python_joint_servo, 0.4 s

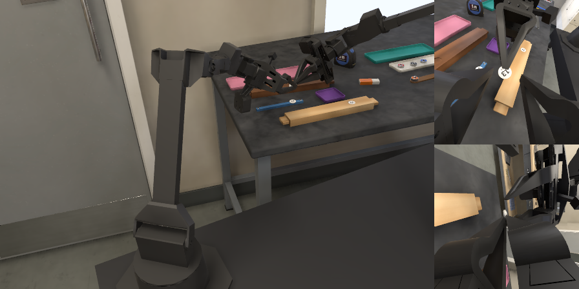R joints 31 33 84 77 57 -18, 457 -37 112, -7 91 -41, -6 41 91, 1. L joints 40 31 81 64 42 94, 447 -7 113, 7 -83 -55, -100 -8 -1, 40. Camera -445 529 626, 78 -27 -56, -38 -92 -9
right.servo_j([0.541, 0.572, 1.461, 1.342, 0.993, -0.317])
right.gripper.move(0.001)
left.servo_j([0.690, 0.536, 1.416, 1.109, 0.725, 1.635])
left.gripper.move(0.040)

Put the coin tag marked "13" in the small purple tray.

right.servo_j([0.474, 0.512, 1.539, 1.208, 0.950, -0.228])
right.gripper.move(0.000)
left.servo_j([0.639, 0.363, 1.599, 0.984, 0.718, 1.757])
